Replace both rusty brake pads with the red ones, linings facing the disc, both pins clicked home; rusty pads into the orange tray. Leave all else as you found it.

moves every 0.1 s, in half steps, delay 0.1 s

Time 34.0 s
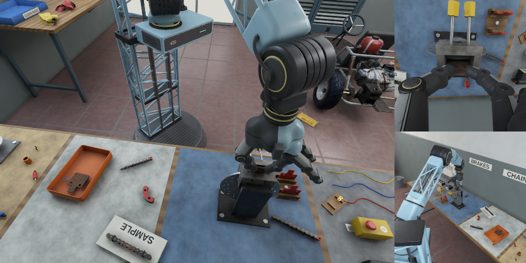C548 R543608319508600499599492488015t500479675i530620661m500518677r470620661e489492414

Ri500492506r500492506
Ri500492506r500492506
Ri500492505r500492505
Ri500492505r500492505
Ri500492505r500492505
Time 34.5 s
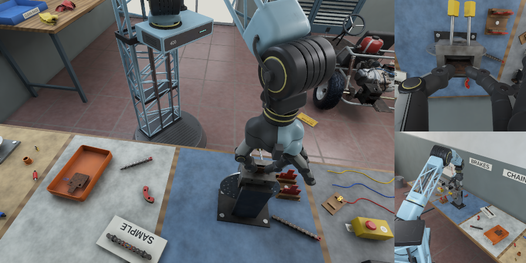C548 R543608319508600499599492488015t500479675i530608669m500518677r470608669e489492414

Ri500492505r500492505
Ri500492504r500492504
hold
R500498500t500512496m500482493
R500494500t500514495i500498501m500478491r500498501
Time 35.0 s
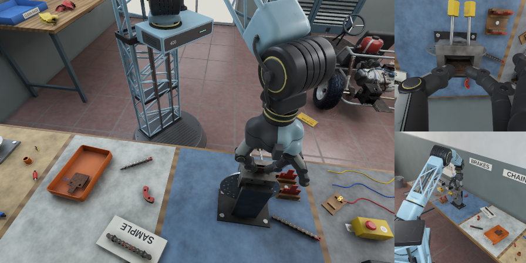C548 R543608319508600499599492488015t500480675i530597675m500518677r470597675e489492414

R500482500i500498501r500498501
R499470502
R500460503
R500454500i500499500r500499500
R500452500
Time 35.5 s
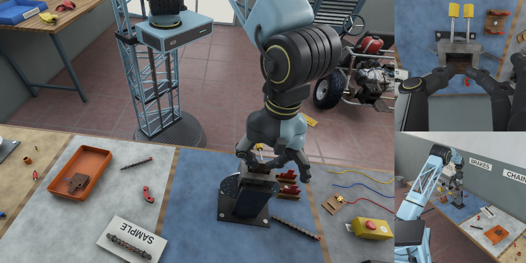C548 R543601319508600499599492488014t500480675i530595676m500517677r470595676e489489416

R497452500
R486454504
R468460510503502500500
R443474518504502498500
R420488524506502499500
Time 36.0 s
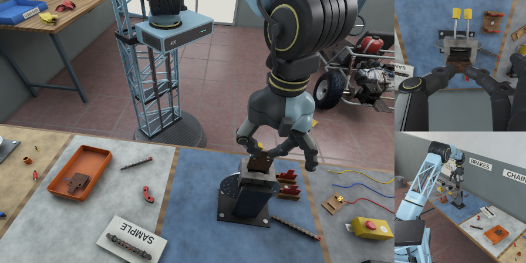C548 R538590320508600500599492487014t500480675i530595676m500517677r470595676e484483420

R403502529506502499500
R401514532507502498500
R399524533508502499500
R399528530508502499500
R399530530
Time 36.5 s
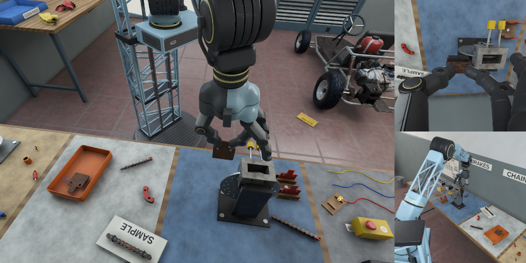C548 R510594329510599506598491485014t500480675i530595676m500517677r470595676e470476424

R401530532506502499500
R401530532508502499500
R402532530508502499500
R400532529506502499500
R399530530506502499500
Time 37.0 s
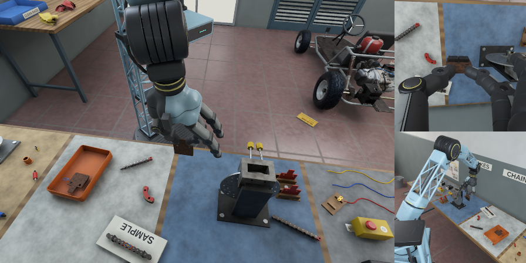C548 R484602336511599511598491483014t500480675i530595676m500517677r470595676e458474426

R399530533507502501500
R399532530508502499500
R399532530507502498500
R399530530506502499500
R401532532506502499500
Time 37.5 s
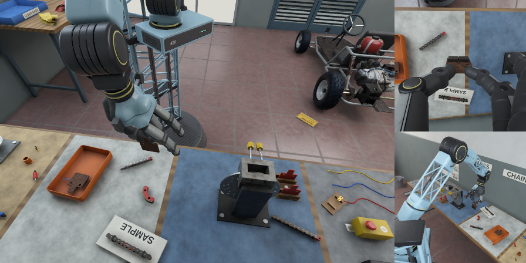C548 R460610343512598516598491480014t500480675i530595676m500517677r470595676e445475427

R402532530507502501500e446512499
R401532532507502501500e446516499
R399530530506502499500e452516499
R401530532506502499500
R402530530506502499500
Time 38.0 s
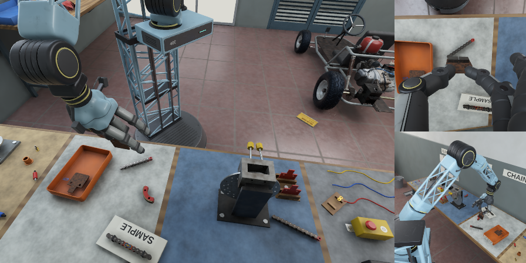C548 R431619352513597521597492478014t500480675i530595676m500517677r470595676e432479426

R401532532507502501500
R401532532507502501500
R412536528506502499500
R425538521504502498500
R447538516
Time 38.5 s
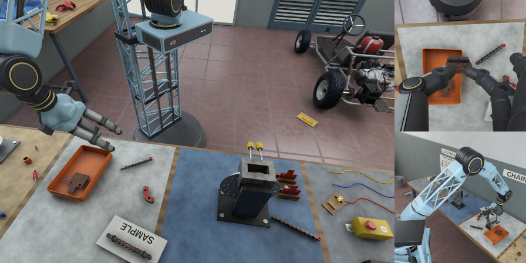C548 R408627359514596526597492476014t500480675i530595676m500517677r470595676e419486425

R471528510502500501500
R491518505
hold
hold
hold
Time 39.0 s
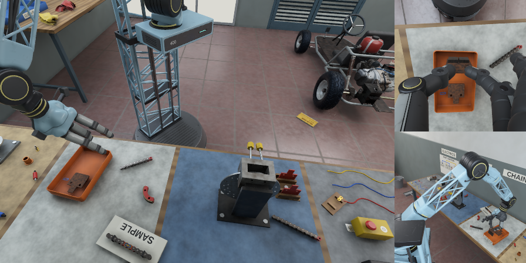C548 R402633360514595527597492476014t500480675i530595676m500517677r470595676e417489423

hold
hold
R500514500t500521491i500501500m500470485r500501500
R501530498500502500500t500523490m500467483
R501546498t500523489m500466482
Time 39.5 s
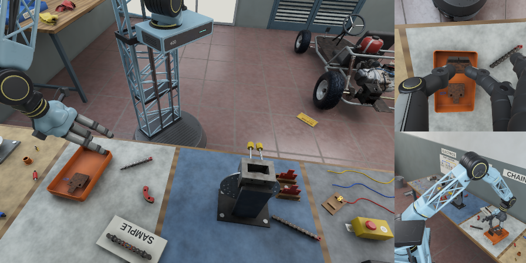C548 R402635360514595527597492476013t500480675i530595676m500517677r470595676e417490422

R500552497i500499500r500499500
R500552497
R498544496496500502500
R496532486487500503500
R494522476482500503500
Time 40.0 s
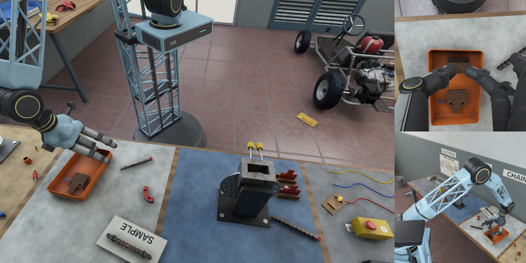C548 R402648359514596525597492475013t500481675i530595676m500517677r470595676e415497418

R493520474479500506500
R495528475478500505500
R495528478476500506500
R494528482476500506500
R496524486481500505500
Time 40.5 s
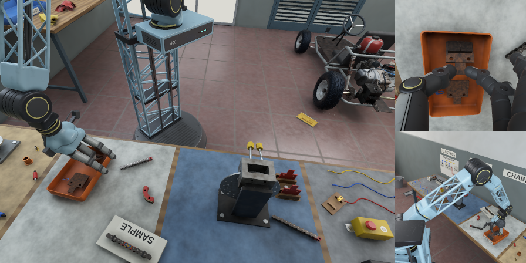C548 R401654352510599507597492477013t500481675i530595676m500518677r470595676e413497419

R498520490486500504500
R498510496492500501500
hold
hold
hold
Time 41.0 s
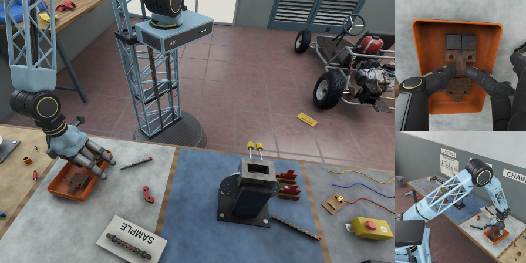C548 R400658350509600498597491477013t500481675i530595676m500518677r470595676e412497420

Rt500517493m500473487
R500500500t500506498m500490497
Rt500499500m500500501
Rm500500499
Rm500500499
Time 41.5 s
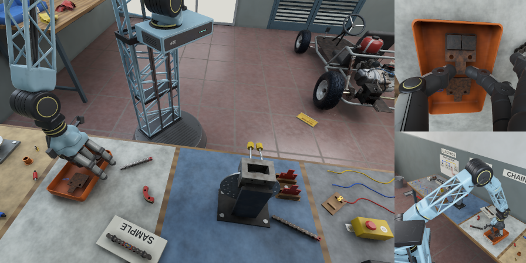C548 R400658350509600498597491477016t500480675i530595676m500519678r470595676e411497420

Rt500499500m500500499
R500496500t500497500m500502500
R500490500t500492500i500510495m500507500r500510495
R500474500t500488500i500517491m500510500r500517491
R502456501t500491500i500517490r500517490
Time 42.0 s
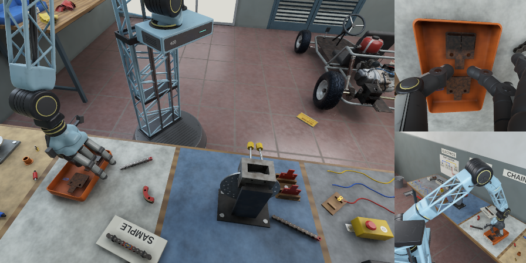C548 R400655350509600498597491477030t500473675i530603672m500526678r470603672e412495421

R507436501i500516490r500516490
R518426500i500513491r500513491
R541428495i500510492r500510492
R565440491i500505495r500505495
R585452485502498501500i500503497r500503497
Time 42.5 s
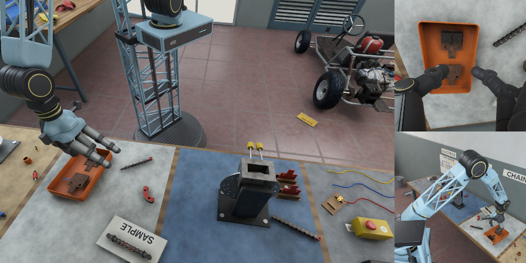C548 R410637349508600498597491477040t500467675i530623658m500531678r470623658e419484427

R598462485
R605466486500498500500
R605466486
R602466486501498498500
R604466485
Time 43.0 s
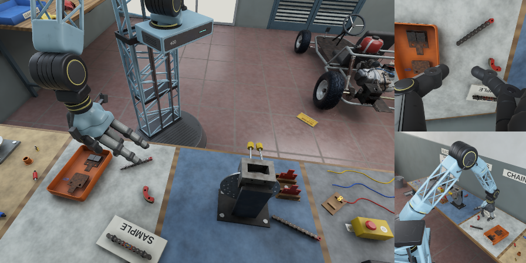C548 R438628345508600498597492479040t500467675i530624657m500531678r470624657e435477428

R604466485500498500500
R604466485500498500500
R605466486
R604468485500498500500
R604466485
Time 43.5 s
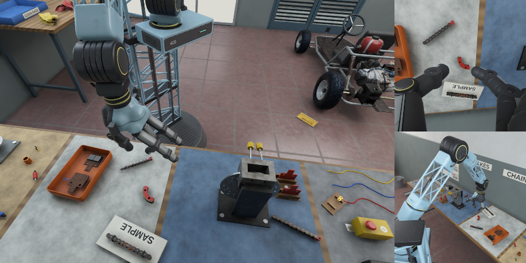C548 R465619342508600498598492481040t500467675i530624657m500531678r470624657e449473429

R604466488
R604466485501498498500
R604468485
R604468485498498499500
R605468486498498499500
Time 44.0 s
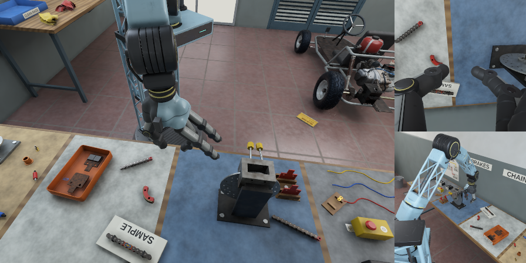C548 R490611339508600499598492482040t500467675i530624657m500531678r470624657e463471429

R605470486
R604474485500498500500
R604478485
R604480488500498500500
R604482485
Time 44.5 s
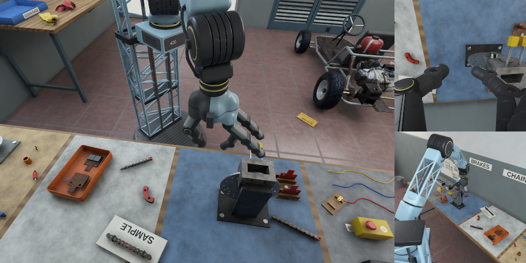C548 R520604335508600499598492483040t500467675i530624657m500531678r470624657e476474428

R604484485501498498500
R604488485
R604490485498498499500
R604494488
R604496488498498499500
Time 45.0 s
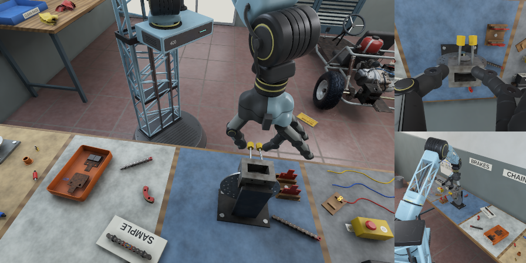C548 R545601332508600499598492485040t500467675i530624657m500531678r470624657e489481424

R602504486
R599512484500498500500
R592528486
R586546488498498499500
R576566490
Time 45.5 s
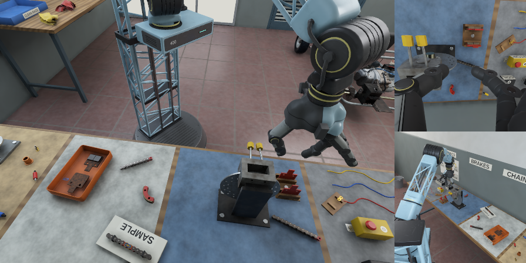C548 R573608329508600500599492486040t500467675i530624657m500531678r470624657e505495418

R567578491498498499500
R552584491
R536580494
R519574495
R508568499
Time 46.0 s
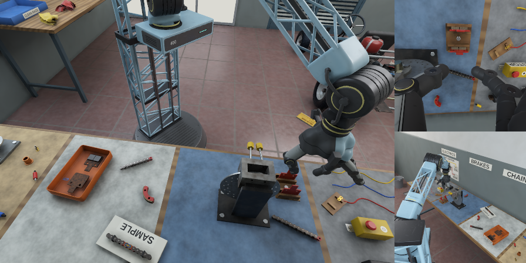C548 R583627327508600500599492487040t500467675i530624657m500531678r470624657e514511412

R503562500
R499554502
R498540499
R498524499
R500510500
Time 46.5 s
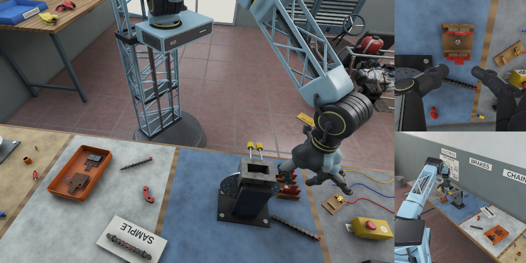C548 R584640327508600499599492487040t500467675i530624657m500531678r470624657e516517410

R499502502
hold
hold
R500506500m500499500
R502514501t500504500m500496500
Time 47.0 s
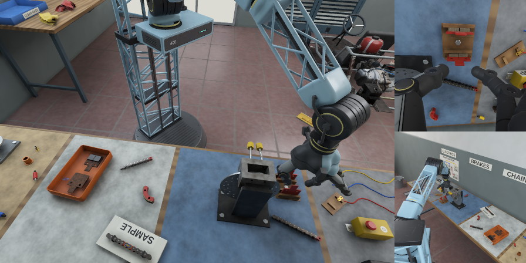C548 R584641327508600499599492487039t500468675i530624657m500530678r470624657e516518410

R502524501
R502530501m500496500
R502526501t500503501m500496501
R502520501t500503501m500496501
Rt500504500m500495500
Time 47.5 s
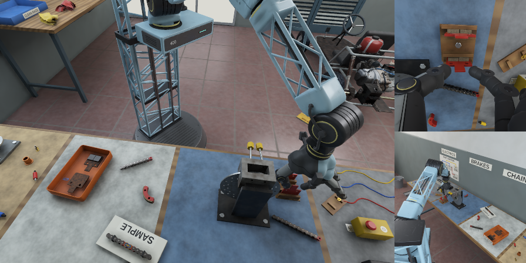C548 R584647328508600499599492487028t500473676i530624657m500524679r470624657e517521409

R500502500t500505500m500494499
Rt500505500m500494500
Rt500505500m500495500
Rt500505500m500495500
Rt500501500m500498499
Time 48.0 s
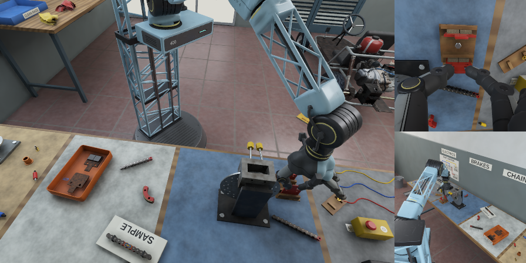C548 R584647328508600499599492487017t500478676i530624657m500518679r470624657e517521409

Rt500503499i500498502m500494498r500498502
Rt500506497i500494505m500489495r500494505
Rt500508497i500493506m500486495r500493506
Ri500492506m500487495r500492506
Rt500510497i500492506m500484494r500492506
R500494500t500514495i500492506m500478491r500492506
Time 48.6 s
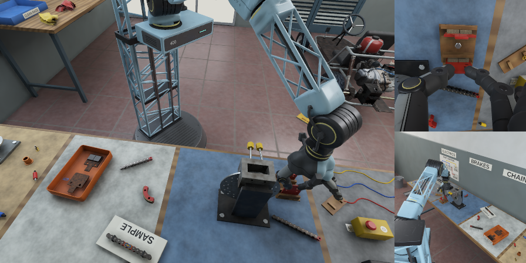C548 R584647328508600499599492487014t500479676i530614666m500517678r470614666e517521409

R500488500t500515494i500492505m500478490r500492505
R500476500i500492505m500478490r500492505
R500464500i500492505r500492505
R498446499i500492505r500492505
R496430499i500492504r500492504
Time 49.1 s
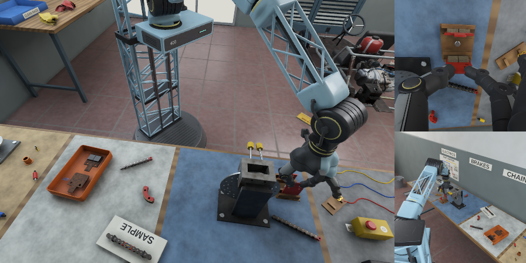C548 R584638327508600499599492487014t500479675i530602673m500516678r470601673e516517410

R490414499
R481406497502500501500
R468402494i500497501r500497501
R460402492503500503500
R455402491502500504500
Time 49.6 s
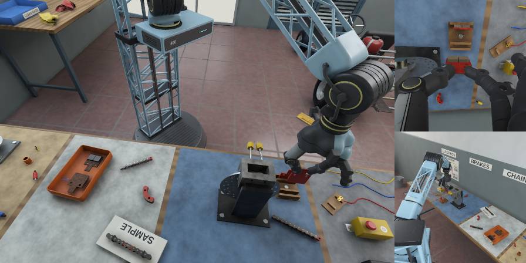C548 R578616326508600499599492487014t500479675i530595676m500516678r470595676e510504414

R454404490502500504500
R451408490
R448414488503500503500
R436430486503500505500
R428452484503500505500
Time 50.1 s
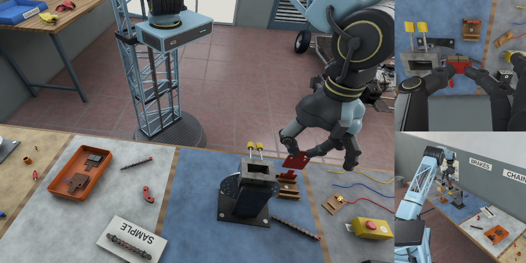C548 R564593323505600501599496487014t500479675i530595676m500516678r470595676e502494418

R419472482503500505500
R416488482503500505500
R431504486
R451510490503500503500
R473512495
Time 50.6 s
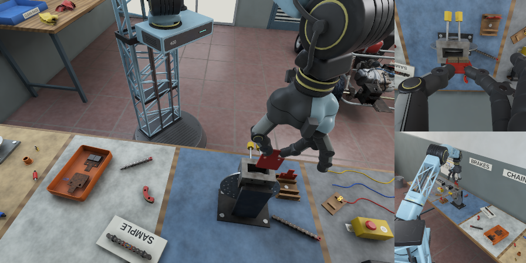C548 R545590319501600503599499487014t500479675i530595676m500516678r470595676e494491417

R488510495
R498506499499500502500
hold
hold
hold
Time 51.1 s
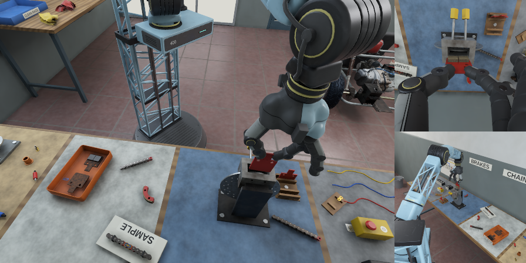C548 R544592318501600503599500487014t500479675i530595676m500516678r470595676e494492416

R500500503
R500504503
R500506503502500501500
R500508503
R503508503
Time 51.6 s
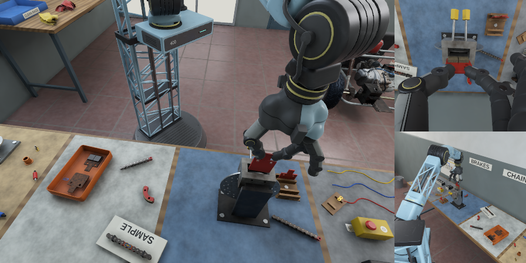C548 R544594319500600504599500487014t500479675i530595676m500516678r470595676e494492416

R502508501
R502508501
R500508500
R502506501
R502504501
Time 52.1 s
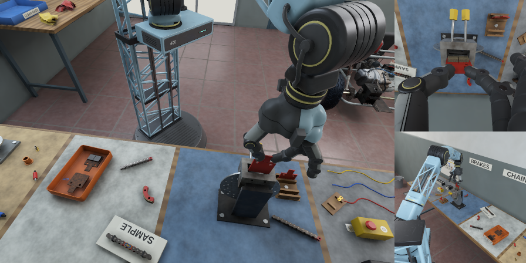C548 R544595319500600504599500487014t500479675i530595676m500516678r470595676e495493415

R502506501
R498506499500500497500
R496508499499500494500
R494508501499500492500
R494508501499500492500
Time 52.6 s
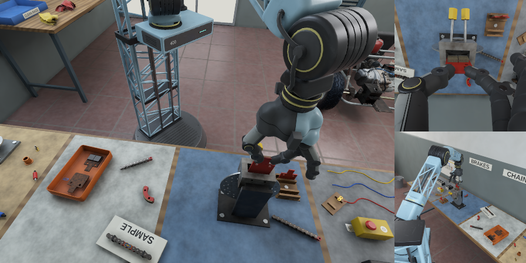C548 R544598319504600503599496487014t500479675i530595676m500516678r470595676e493492415

R494508501498500493500
R494508501499500494500
R496508502
R498510499500500497500
R500512500
